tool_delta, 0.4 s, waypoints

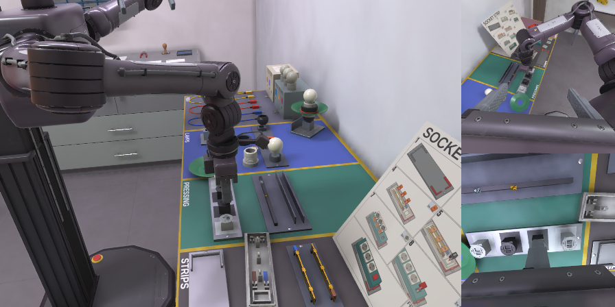R -32 478 655, 0 100 0, 10 0 -99, 0. L -208 76 914, 27 64 -72, -93 0 -36, 110. Base. Camera 1347, -2 48 88, 100 5 0

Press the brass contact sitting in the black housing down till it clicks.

R499500507 L500500500500500500500 B500500500
